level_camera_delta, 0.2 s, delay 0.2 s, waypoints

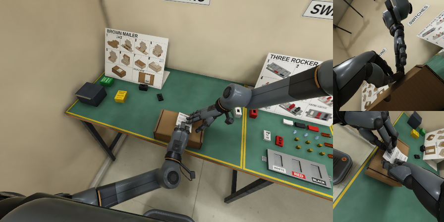R 203 606 380, 29 95 -13, -85 32 41, 50, tips 71 87 86, 34 148 90, 6 158 94, -22 147 93. L 78 589 361, 18 50 85, -21 86 -47, 0, tips 15 -37 124, 24 -52 124, 6 -54 124, -13 -42 57. Base. Head 10 52. Camera 1514, 0 79 62, 100 0 0

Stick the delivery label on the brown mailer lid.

R501509498495501494496t500501500i500499500m500495505r500500500 L499501503499500500517t502509500i501490501m500493501r500502506 B500500500
